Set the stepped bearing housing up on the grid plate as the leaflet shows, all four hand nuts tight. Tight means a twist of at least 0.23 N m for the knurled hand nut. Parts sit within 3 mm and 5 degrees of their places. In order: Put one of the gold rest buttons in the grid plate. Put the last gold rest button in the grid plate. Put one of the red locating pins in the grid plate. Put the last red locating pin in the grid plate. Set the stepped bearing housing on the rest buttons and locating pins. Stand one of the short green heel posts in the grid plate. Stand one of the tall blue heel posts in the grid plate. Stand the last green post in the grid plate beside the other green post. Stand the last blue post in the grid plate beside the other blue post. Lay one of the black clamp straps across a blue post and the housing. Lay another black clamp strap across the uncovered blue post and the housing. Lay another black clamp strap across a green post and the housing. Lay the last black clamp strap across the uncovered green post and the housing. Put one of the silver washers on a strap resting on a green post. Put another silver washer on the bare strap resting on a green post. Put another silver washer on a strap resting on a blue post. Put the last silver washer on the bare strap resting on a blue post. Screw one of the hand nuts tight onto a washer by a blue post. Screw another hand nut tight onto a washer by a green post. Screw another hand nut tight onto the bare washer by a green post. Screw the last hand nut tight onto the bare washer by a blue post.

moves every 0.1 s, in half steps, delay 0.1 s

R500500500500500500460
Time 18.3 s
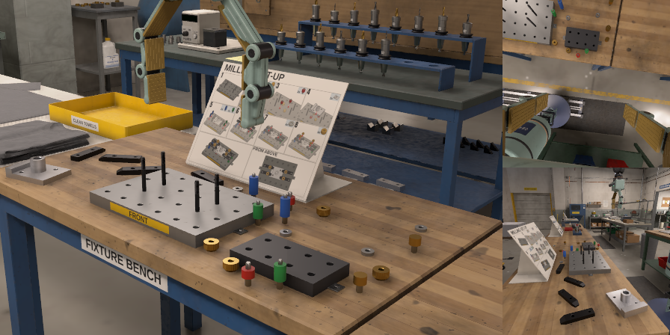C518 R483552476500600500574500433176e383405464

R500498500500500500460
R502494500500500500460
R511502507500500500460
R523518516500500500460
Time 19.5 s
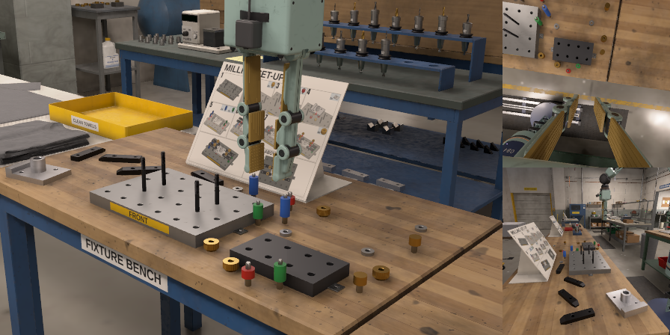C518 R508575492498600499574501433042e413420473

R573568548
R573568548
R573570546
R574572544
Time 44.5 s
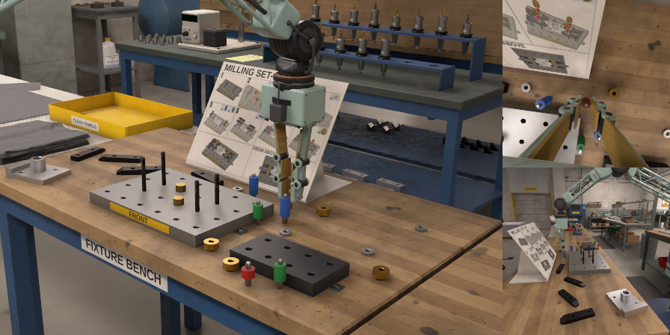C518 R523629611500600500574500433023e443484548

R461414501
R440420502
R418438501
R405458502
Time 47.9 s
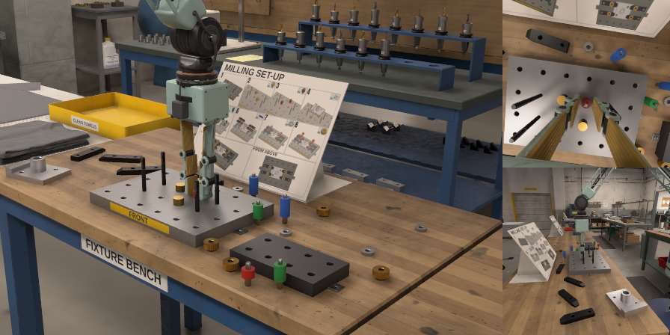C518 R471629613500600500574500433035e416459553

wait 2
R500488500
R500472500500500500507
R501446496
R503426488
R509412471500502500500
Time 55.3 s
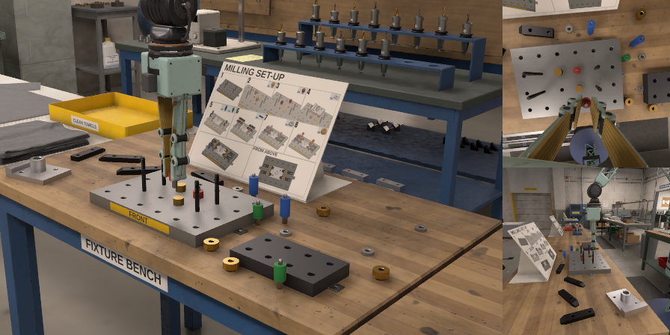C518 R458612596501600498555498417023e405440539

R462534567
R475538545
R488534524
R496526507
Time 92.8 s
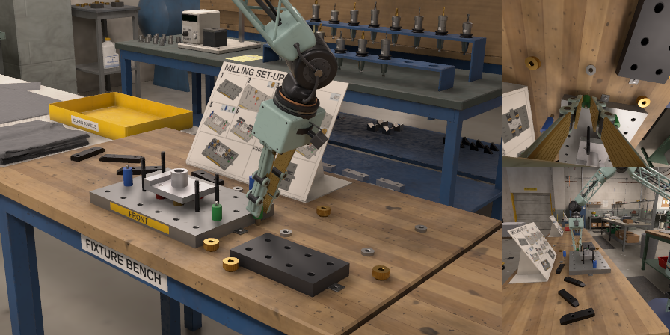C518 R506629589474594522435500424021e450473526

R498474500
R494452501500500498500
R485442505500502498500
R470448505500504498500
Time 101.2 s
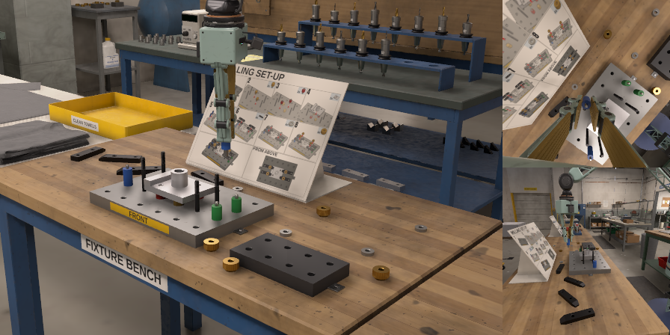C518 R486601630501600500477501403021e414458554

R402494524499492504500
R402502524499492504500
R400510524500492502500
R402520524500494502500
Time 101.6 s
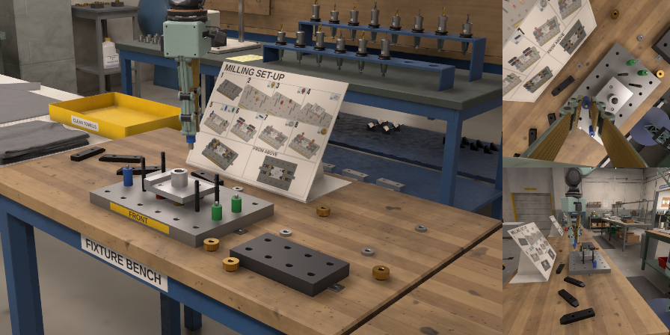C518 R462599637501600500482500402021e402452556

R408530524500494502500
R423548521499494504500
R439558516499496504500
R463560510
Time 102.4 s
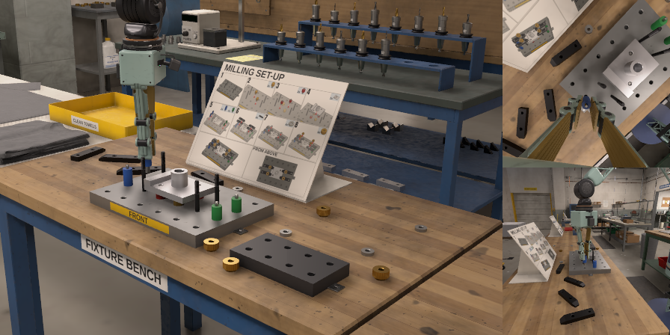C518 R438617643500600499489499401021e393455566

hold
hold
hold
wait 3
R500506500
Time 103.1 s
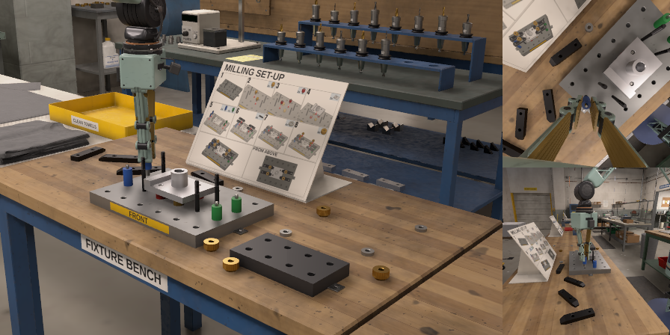C518 R438618643500600500489500401021e393456567

R500514500
R500524502
R500526500
R500526500
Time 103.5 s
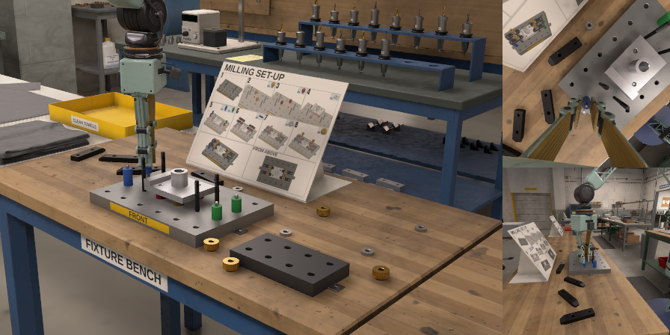C518 R438621643500600500488500401021e394457568

R500520500
R500510500
hold
hold
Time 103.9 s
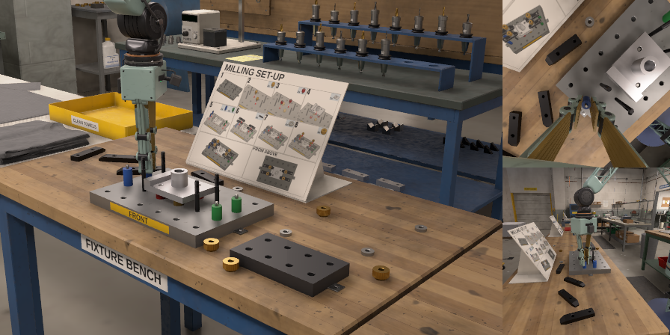C518 R438625643500600500489500401021e395460569

R500502500500500500513
hold
hold
hold
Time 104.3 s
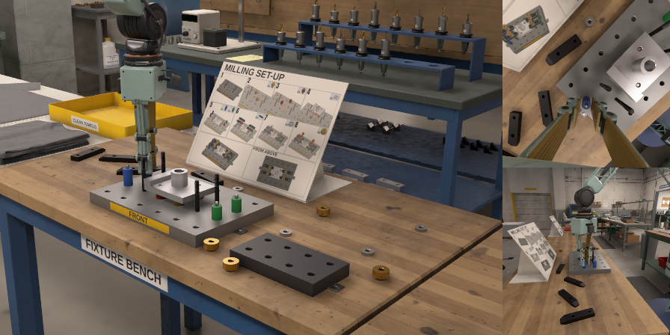C518 R438625643500600500489500401027e395460569

hold
R500500500
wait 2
R500486500
R499470504500500500514
R492448515
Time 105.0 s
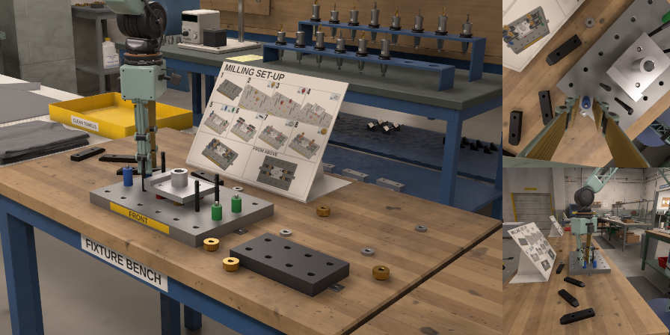C518 R438624643500600500489500401034e395459569

R484440531
R470450557
R460470581
R453492596
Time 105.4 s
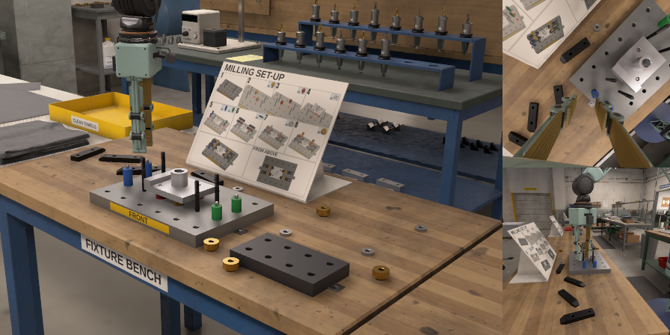C518 R434613650500600500489500401048e390456568

R450500599500502500500
R450504601
R450508601
R450512601
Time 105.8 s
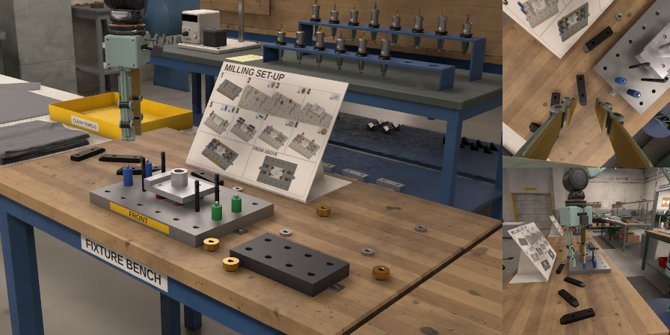C518 R423611673500600499487499401048e384465580

R450520599
R456534592
R460548583
R472558557
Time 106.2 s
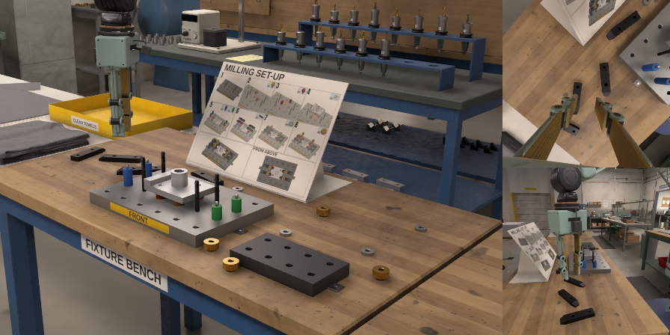C518 R413616694500600498487498401048e378481592

R484558533
R495544513
R501530504
hold
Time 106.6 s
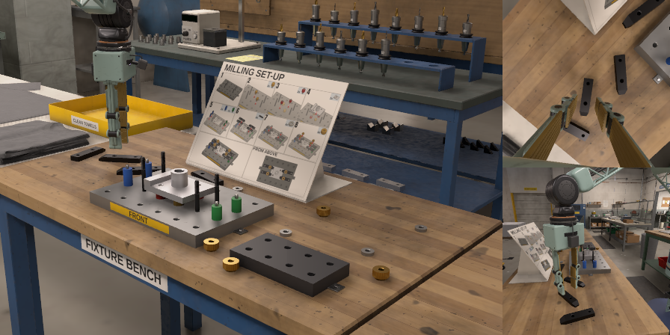C518 R410626700500600499488499401048e376493599

R500506498
hold
hold
hold
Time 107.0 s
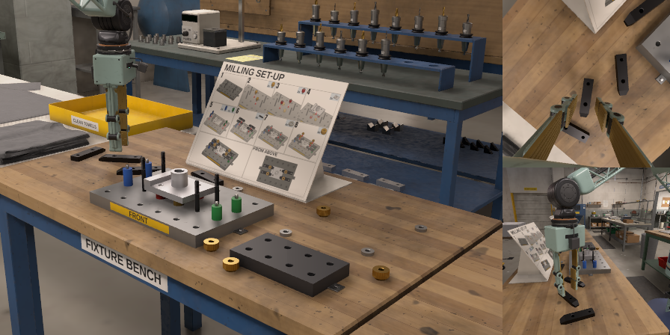C518 R410627700500600500488500401048e377492599

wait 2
R502510500
R502520500
R502534500
R500538500
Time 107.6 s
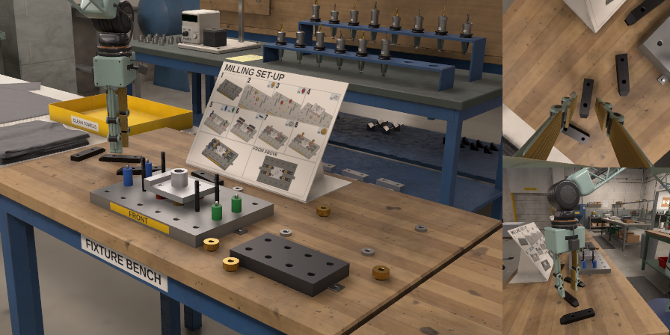C518 R410629700500600500488500401048e377493599

R500530500
R500518500
R500508500
hold
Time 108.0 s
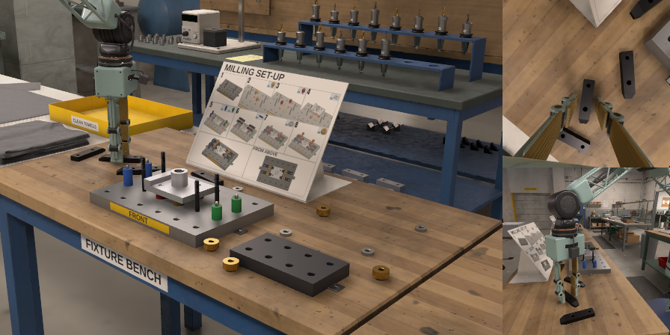C518 R410635700500600500488500401048e377497601

hold
R500498500500500500460
R500500500500500500460
R500500500500500500460
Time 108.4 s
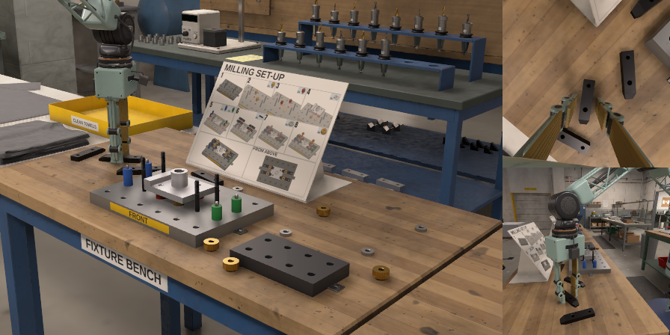C518 R410636700500600500488500401048e377497601

R500500500500500500462
hold
hold
hold
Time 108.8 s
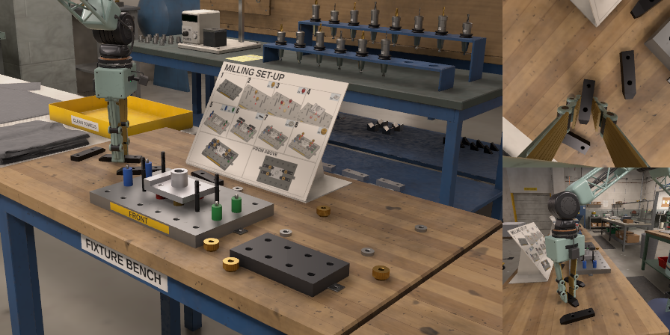C518 R410636700500600500488500401027e378497601

hold
R500486500
R500470498
R501438494500496500500
R505412489500488500500
R507402477498478500500
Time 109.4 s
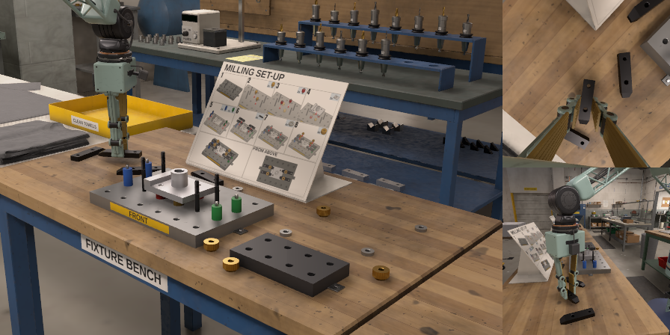C518 R410632700500600500488500401027e377493599

R512410468498468500500
R513428462498464501500
R513442460498462501500
R513458460498462501500
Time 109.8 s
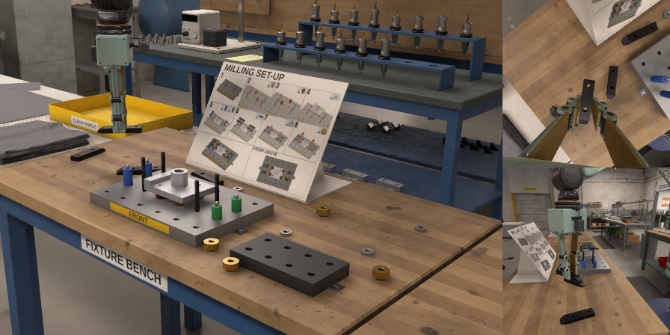C518 R412614694501600501507501400027e377478591

R513468460496462499500
R513472460498462500500
R513476460498462500500
R514480458498462501500
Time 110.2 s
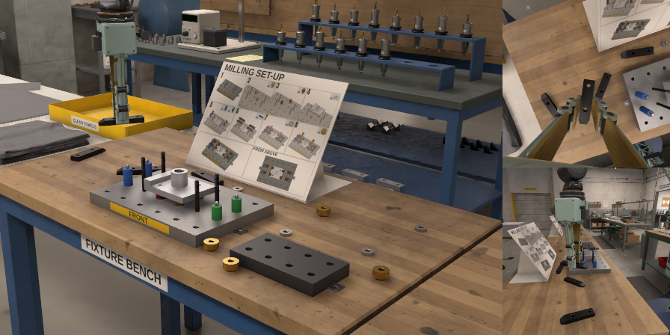C518 R416605685500600501538501407027e378469584

R513484460498462501500
R513486460498462500500
R513488460498462500500
R513490460498462500500
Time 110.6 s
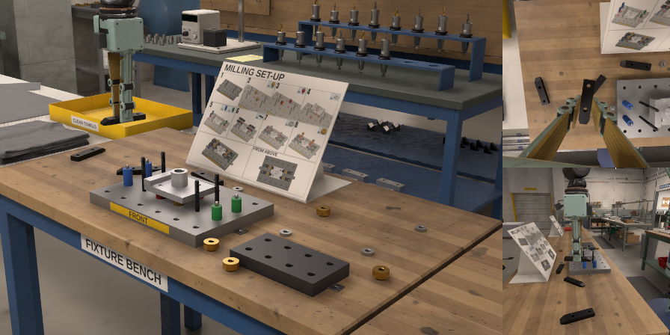C518 R418601676500600501563501422027e379462579

R513494460498462500500
R513492460498462500500
R513494460498462500500
R515496460498464501500
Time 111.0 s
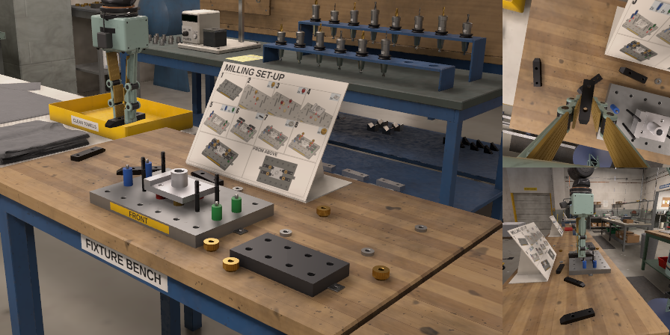C518 R421600669500600501580500440027e380456573

R513496460498464501500
R513498460498462500500
R513498460498462500500
R513496460498462500500
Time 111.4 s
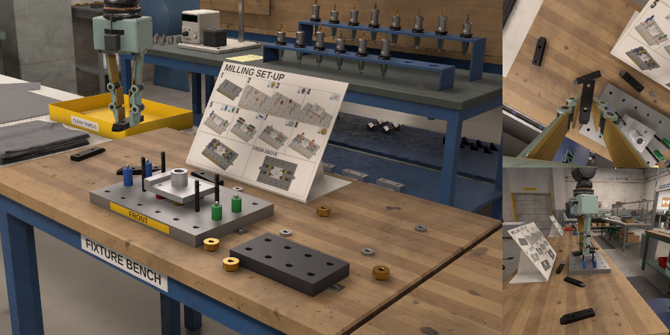C518 R424600659500600501595500469027e382452569

R515498460498462500500
R513500460498462500500
R513498460500464500500
R513498460500464500500
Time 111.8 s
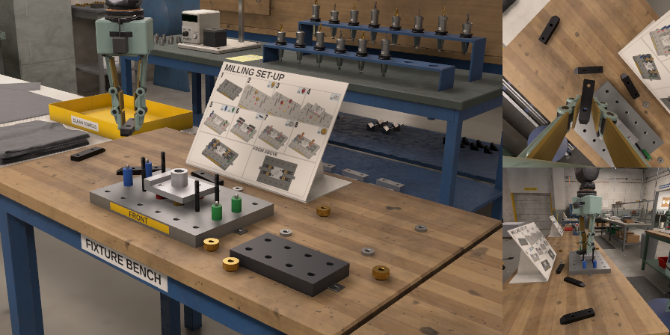C518 R427600650500600500600500497027e383448564

R514498458498462500500
R513500460498462500500
R511500462498462500500
R513500460498462500500
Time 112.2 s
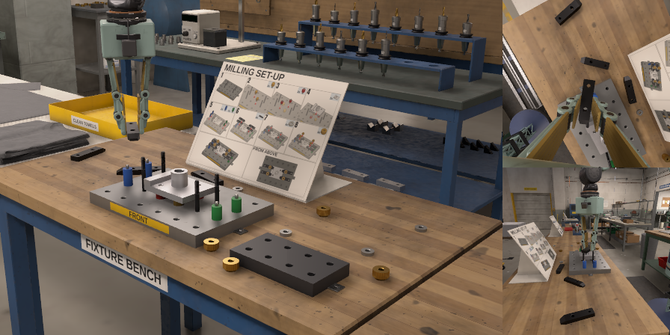C518 R430601642500600501597499525027e385444559

R513502460498462500500
R513504460498462501500
R513506460498464501500
R513506462498466500500
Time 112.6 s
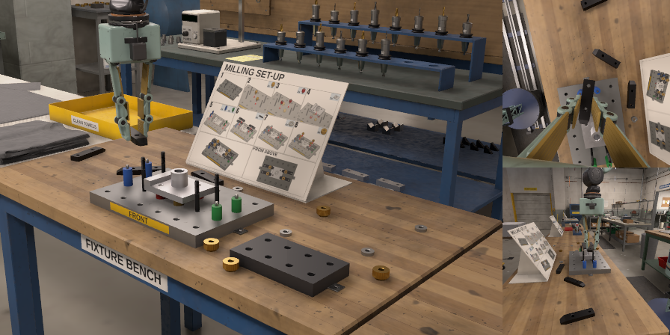C518 R433601633500600501585500552027e387441555

R512506466500468500500
R508508473500474500500
R507512481498482500500
R504514491
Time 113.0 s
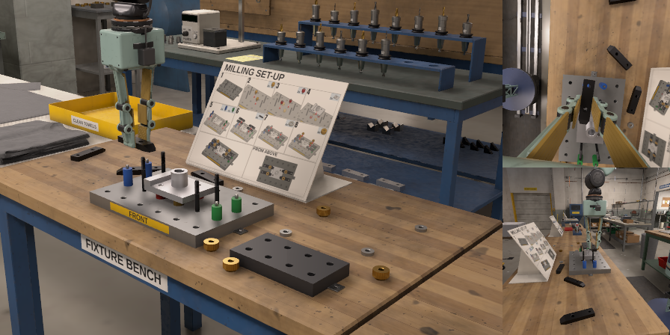C518 R435603626500600501571500571027e389440551

R501514496498496500500
R500508498
hold
hold
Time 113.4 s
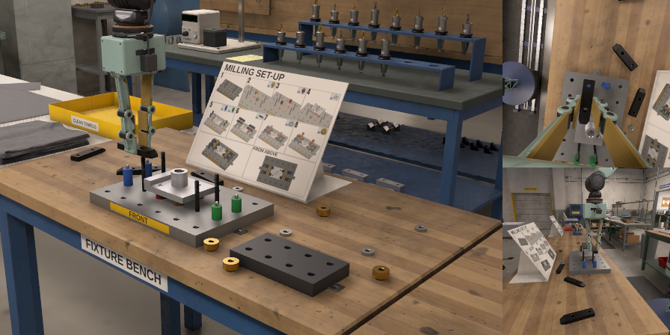C518 R436606625500600500567500574027e390441553

hold
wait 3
R500504502
R498510501
R498516501
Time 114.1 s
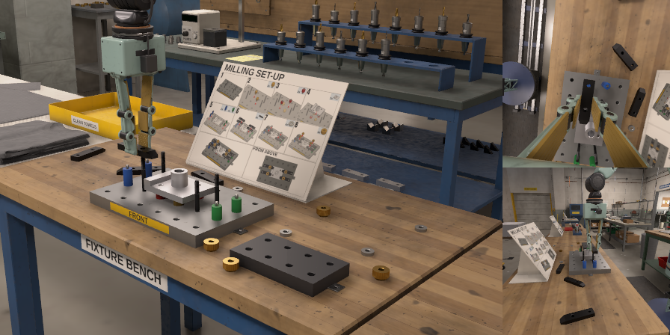C518 R436607625500600500567500574027e390441553

R500518500
R500524500
R500530500
R500532500
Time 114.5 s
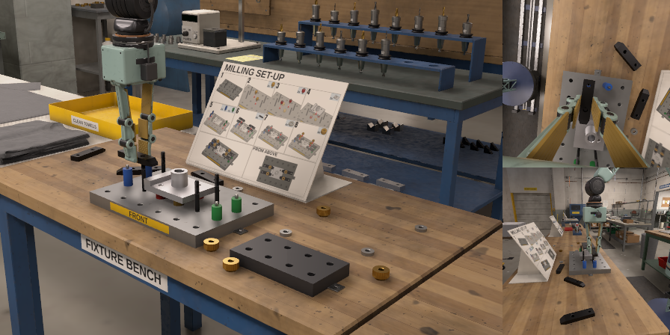C518 R435612625500600500567500574027e391443555

R500530500
R500524500
R500516500
hold
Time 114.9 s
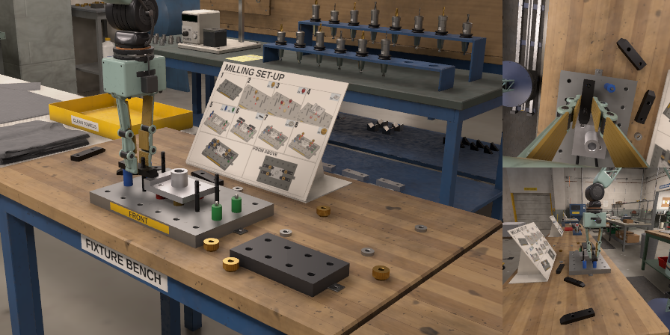C518 R435619625500600500567500574027e393447558

hold
R500502500500500500512
hold
hold
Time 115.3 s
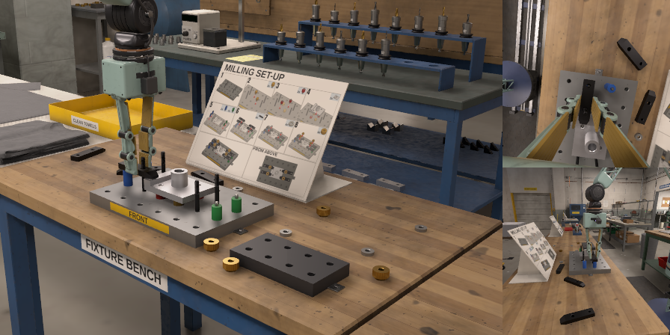C518 R435619625500600500567500574031e393447558

hold
R500500500
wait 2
R500488500
R497474503500502500509
R487464522500510500500
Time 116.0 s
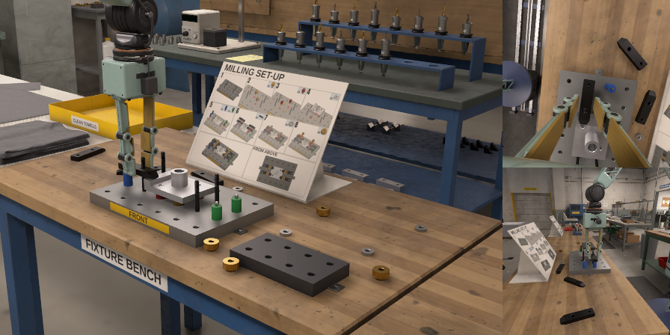C518 R435619625500600500567500574040e393447558

R476466542500520500500
R465480564500528500500
R456492574500534500500
R452502583500536500500
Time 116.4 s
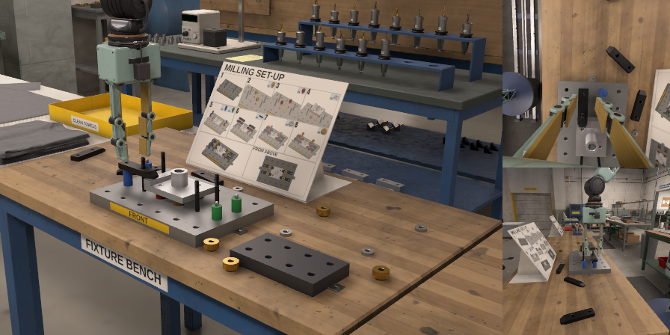C518 R431611633500600500577500564049e388446559

R450502583500536500500
R450500583502536500500
R452502581502536500500
R454502582502536500500
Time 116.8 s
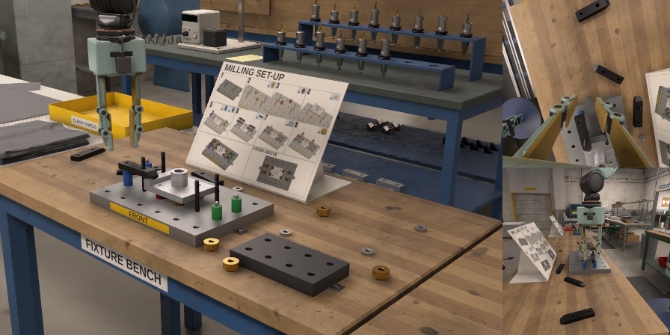C518 R421611651500600499591500541049e382452569

R452502581504536501500
R452502583504536501500
R452500581504536501500
R452504583502536500500
